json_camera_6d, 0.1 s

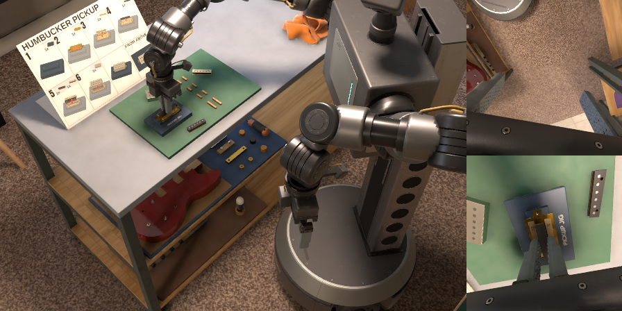R -211 -152 1717, 0 66 76, 72 53 -46, 12. L 140 139 1179, 3 63 78, 13 77 -63, 110. Camera 1301, -3 -63 -78
{"right": {"position": [-0.211, -0.152, 1.717], "rotation": [0.698, -0.540, 0.470, 0.716, 0.528, -0.457], "gripper": 0.012}, "left": {"position": [0.140, 0.139, 1.179], "rotation": [0.991, -0.120, 0.064, 0.134, 0.768, -0.626], "gripper": 0.110}}

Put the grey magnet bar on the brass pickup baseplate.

{"right": {"position": [-0.211, -0.149, 1.722], "rotation": [0.698, -0.540, 0.470, 0.716, 0.528, -0.457], "gripper": 0.009}, "left": {"position": [0.140, 0.139, 1.179], "rotation": [0.991, -0.120, 0.065, 0.134, 0.768, -0.626], "gripper": 0.110}}
